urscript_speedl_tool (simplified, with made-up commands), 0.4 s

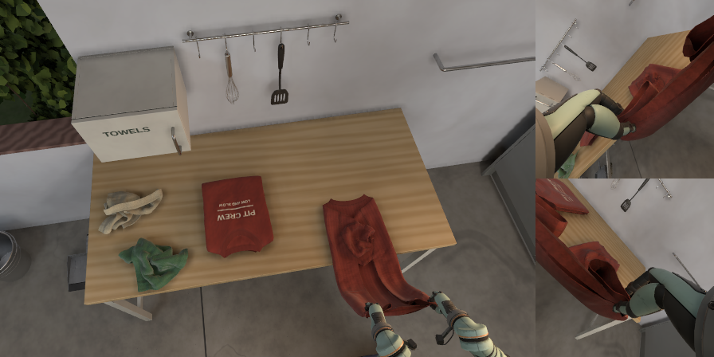R 553 1296 207, -2 99 14, -16 -14 98, 1, tips 12 31 105, 18 44 106, 3 45 107. L 344 1296 174, -2 99 14, 16 14 -98, 0, tips 13 -34 104, 18 -45 106, 4 -46 107. Base. Camera 2335, 0 89 46, 100 0 0

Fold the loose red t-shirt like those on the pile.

right: speedl(in_tool([0.000, 0.004, 0.002, 0.00, 0.00, 0.00]), a=5)
right: rq_move(255)
right: set_thumb([0.000, 0.000, 0.000])
right: set_index([0.000, 0.000, 0.000])
right: set_middle([0.000, 0.000, 0.000])
left: speedl(in_tool([0.000, -0.004, 0.002, 0.00, 0.00, 0.00]), a=5)
left: rq_move(255)
left: set_thumb([0.000, 0.000, 0.000])
left: set_index([0.000, 0.000, 0.000])
left: set_middle([0.000, 0.000, 0.000])
set_base([0.000, 0.000, 0.000])
